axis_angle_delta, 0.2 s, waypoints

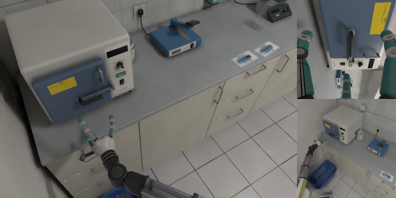R 316 884 151, 70 71 0, 37 -37 85, 142, tips 0 -82 147, 71 41 147, -71 41 147. Camera -123 509 989, 60 18 -78, 27 -96 -1

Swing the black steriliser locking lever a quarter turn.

done
